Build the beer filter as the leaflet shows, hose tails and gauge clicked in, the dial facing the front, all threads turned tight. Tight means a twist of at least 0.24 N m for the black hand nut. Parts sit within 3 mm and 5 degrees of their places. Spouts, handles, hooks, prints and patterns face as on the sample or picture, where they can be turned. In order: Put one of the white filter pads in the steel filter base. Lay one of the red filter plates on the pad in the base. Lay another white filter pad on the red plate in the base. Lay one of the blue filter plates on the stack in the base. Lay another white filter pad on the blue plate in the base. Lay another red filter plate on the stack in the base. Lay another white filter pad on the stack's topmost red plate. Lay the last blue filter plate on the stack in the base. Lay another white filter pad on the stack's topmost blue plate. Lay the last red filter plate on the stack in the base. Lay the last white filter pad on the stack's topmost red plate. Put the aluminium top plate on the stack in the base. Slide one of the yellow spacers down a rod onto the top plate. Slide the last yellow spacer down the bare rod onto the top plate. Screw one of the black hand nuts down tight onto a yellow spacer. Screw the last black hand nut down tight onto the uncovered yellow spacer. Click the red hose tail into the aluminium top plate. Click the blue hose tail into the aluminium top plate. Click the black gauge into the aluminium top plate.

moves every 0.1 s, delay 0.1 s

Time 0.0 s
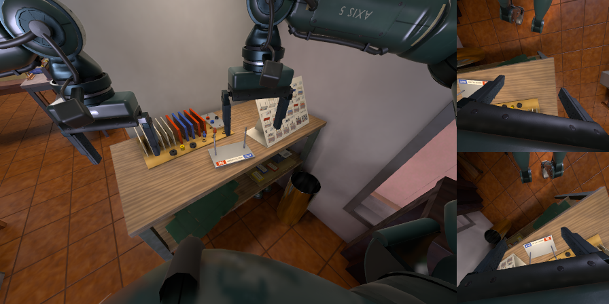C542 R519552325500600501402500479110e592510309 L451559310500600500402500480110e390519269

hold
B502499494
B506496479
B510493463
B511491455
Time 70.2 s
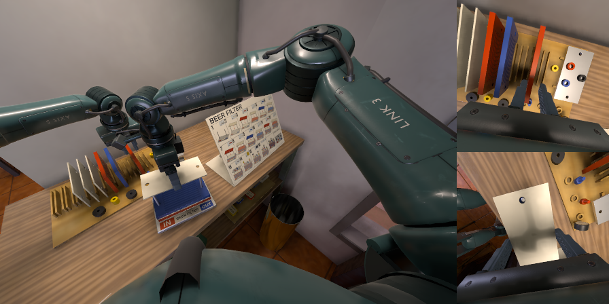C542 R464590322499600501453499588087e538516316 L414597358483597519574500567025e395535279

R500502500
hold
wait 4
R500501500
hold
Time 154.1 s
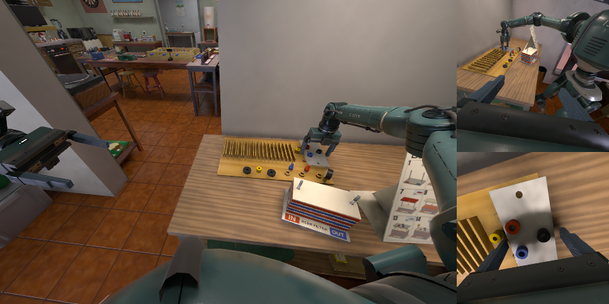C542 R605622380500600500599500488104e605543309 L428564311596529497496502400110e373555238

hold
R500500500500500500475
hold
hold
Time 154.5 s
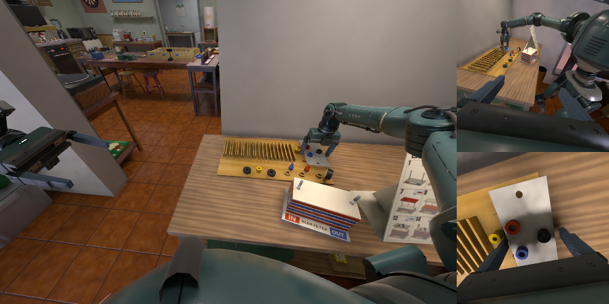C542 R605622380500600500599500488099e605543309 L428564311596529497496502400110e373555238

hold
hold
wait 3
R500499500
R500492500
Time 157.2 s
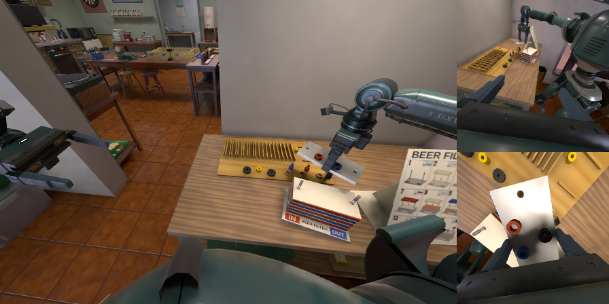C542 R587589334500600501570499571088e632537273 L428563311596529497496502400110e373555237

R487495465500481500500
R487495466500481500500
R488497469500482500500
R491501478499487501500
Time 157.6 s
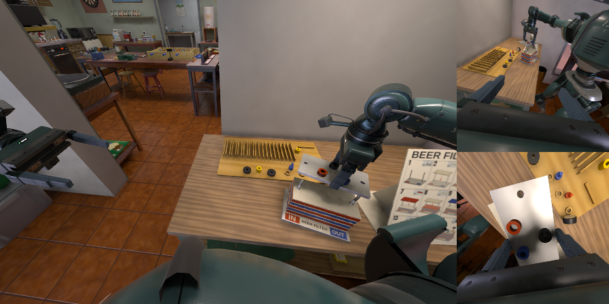C542 R582588319501600501548498588088e635541266 L428563311596529497496502400110e373555238

R495506486499492501500
R498506493
R499504498
R499502500
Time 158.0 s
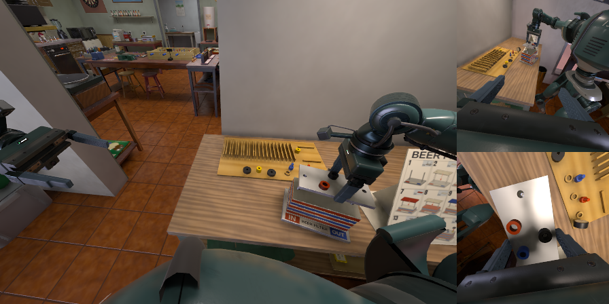C542 R579589313500600501535499594088e635544263 L428563311596529497496502400110e373555237

hold
R500500500
hold
hold
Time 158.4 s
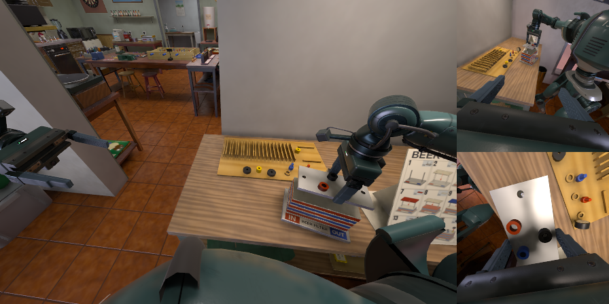C542 R579590313500600501535499594088e635544263 L428563311596529497496502400110e373555237

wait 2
R500499500
R500500500
R501501500
R501502500501501500500
R500504501
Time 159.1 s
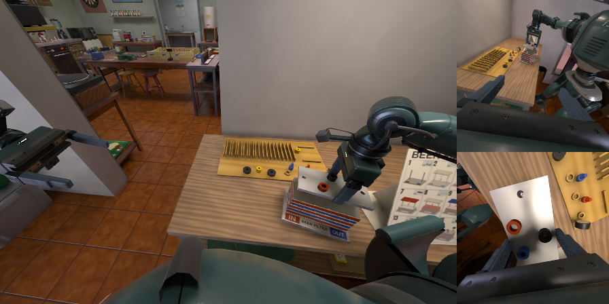C542 R579591313500600501535499594088e635544262 L428563311596529497496502400110e373555237

R500506500
R500510500
R500515500
R500518499
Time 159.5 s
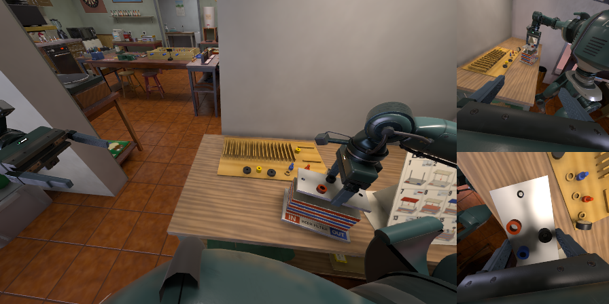C542 R579594313500600502536498593088e636544262 L428563311596529497496502400110e373555237

R500518500
R500512500
R500507500500500500516
hold
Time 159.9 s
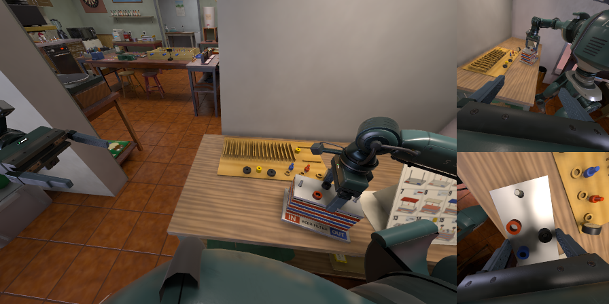C542 R579602313500600502536499593088e636544262 L428563311596529497496502400110e373555237

hold
hold
hold
R500493500
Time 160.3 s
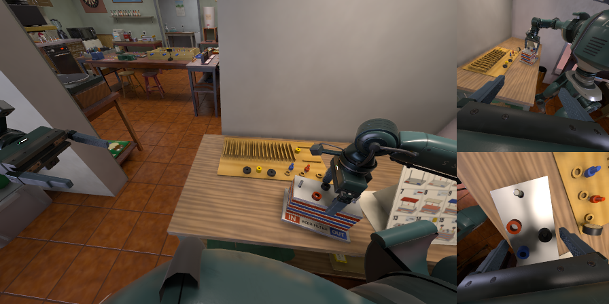C542 R579602313500600502536498593104e636544262 L428563311596529497496502400110e373555238

R500484500
R500473503
R501467507500500500460
R502476520500499500460
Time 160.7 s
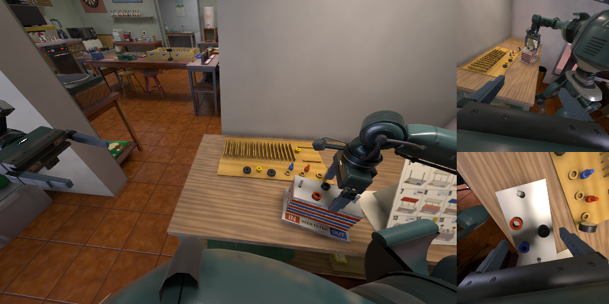C542 R579596313500600502536498593104e635544262 L428563311596529497496502400110e373555238

R504490533499498499460
R506506544499498499460
R506514551500498500460
R507518553500498500461e486483532
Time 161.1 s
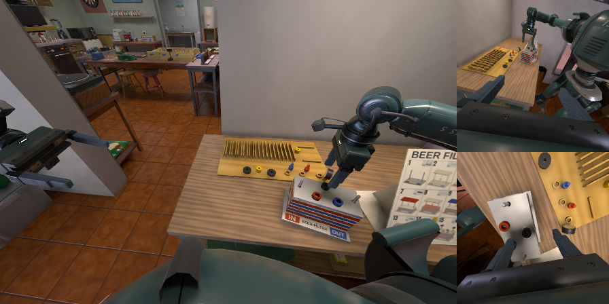C542 R581590326500600501534499594073e633539271 L428563311596529497496502400110e373555238

R507518554500497500500
R507517554
R507518553501498500500
R507518554501497500500
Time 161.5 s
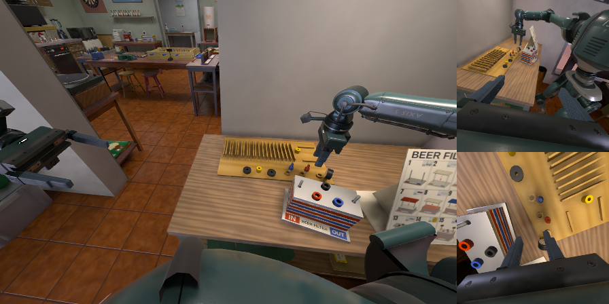C542 R584597347500600500531500595037e626533286 L428563311596529497496502400110e373555238

R507518553
R507518553501498500500e465503539
R507519553501497500500
R507519549
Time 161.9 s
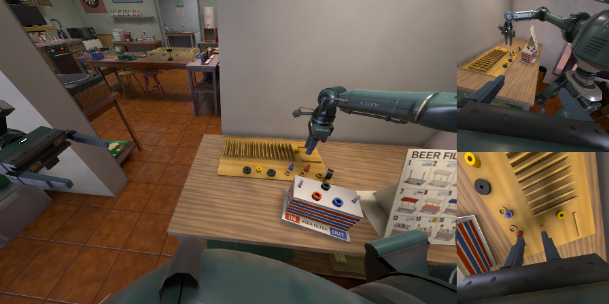C542 R586605370499600500528500596034e613533301 L428563311596529497496502400110e373555238

R506520542500498499500
R504518528
R502514514
R502508505501500500500
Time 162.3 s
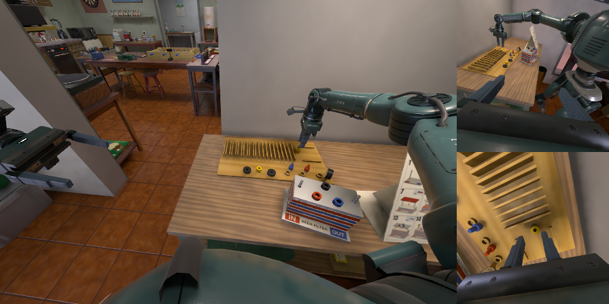C542 R588612386500600499525501597034e597540314 L428563311596529497496502400110e373555237

hold
hold
hold
hold
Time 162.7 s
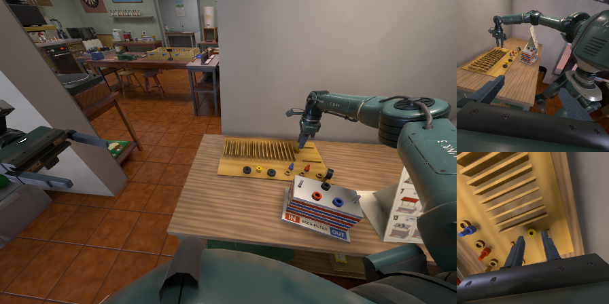C542 R589614388500600500525500597034e595542315 L428563311596529497496502400110e373555238

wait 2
R500505500
R500511499
R499519498
R499522498
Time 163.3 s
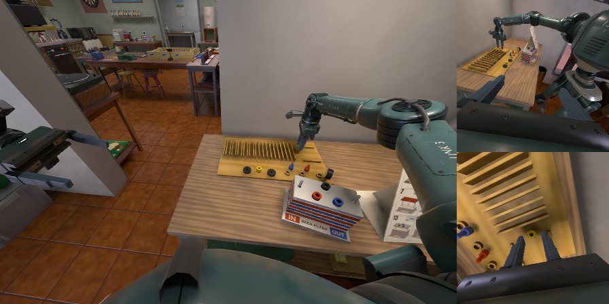C542 R589617388500600500525500597034e595543315 L428563311596529497496502400110e373555238

R499518499
R500510500
R500505500
hold
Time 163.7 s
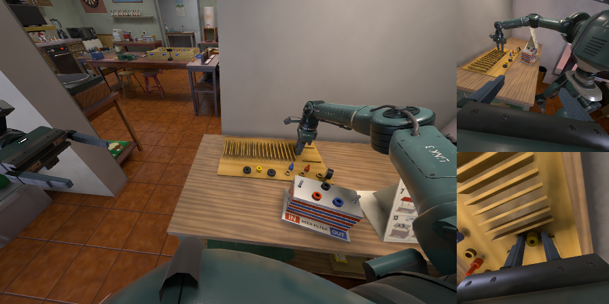C542 R588624387500600500525500597034e594546315 L428563311596529497496502400110e373555238

R500500500
R500500500500500500481
hold
R500500500
